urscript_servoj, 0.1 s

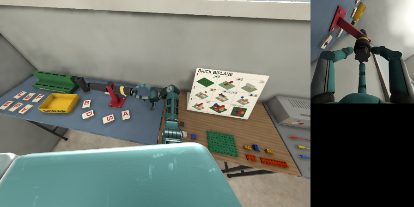R joints -80 40 69 49 -94 -76, -52 571 145, -96 28 0, -3 -11 99, 51, tips 0 -34 153, 29 17 153, -29 17 152. Torso joints 565. Base. Head 86 52. Camera 35 75 653, 4 61 -79, 100 -7 0
servoj([-1.3971, 0.7049, 1.2032, 0.8574, -1.6375, -1.3320])
rq_move(167)
set_thumb([0.000, -0.034, 0.153])
set_index([0.029, 0.017, 0.153])
set_middle([-0.029, 0.017, 0.152])
set_torso([0.565])
set_base([0.000, 0.000, 0.0000])
set_head([1.5007, 0.9068])

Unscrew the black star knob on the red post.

servoj([-1.3897, 0.8462, 0.9025, 0.9596, -1.8541, -1.0563])
rq_move(166)
set_middle([-0.029, 0.016, 0.153])
set_head([1.4995, 0.9069])
